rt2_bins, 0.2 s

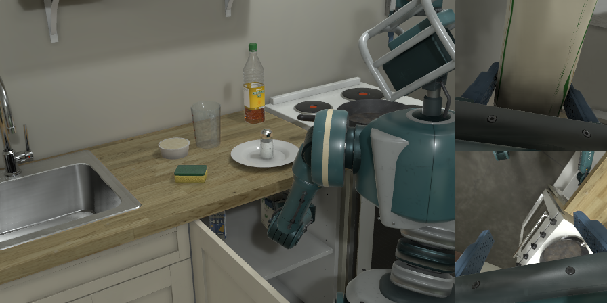R 352 28 777, 0 0 -100, 0 100 0, 110. L 573 432 158, 79 57 -23, -59 81 1, 78. Camera -1154 118 1108, 88 25 -40, 26 -97 -5

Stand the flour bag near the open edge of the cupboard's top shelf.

0 128 128 128 128 128 128 0 103 139 128 127 128 148 98
